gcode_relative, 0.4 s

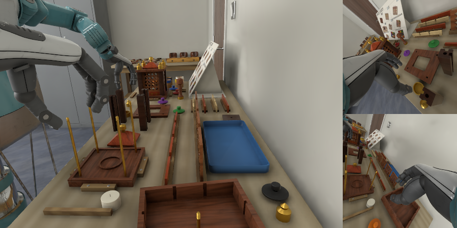R 425 -207 1057, 2 36 -93, 74 62 26, 40, tips 15 20 124, 24 74 125, 6 74 125. L 319 412 961, 1 0 -100, -46 -89 0, 69, tips 15 -5 124, 24 -88 126, 6 -89 125. Base. Camera 590 -494 1153, -9 94 -34, 100 8 -5

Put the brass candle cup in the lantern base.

T1 G91 G1 X0.0 Y0.0 Z0.0 A0.0 B0.0 C0.0 S40.3
T2 G91 G1 X-13.9 Y-6.9 Z-63.6 A0.1 B-0.1 C4.2 S68.7
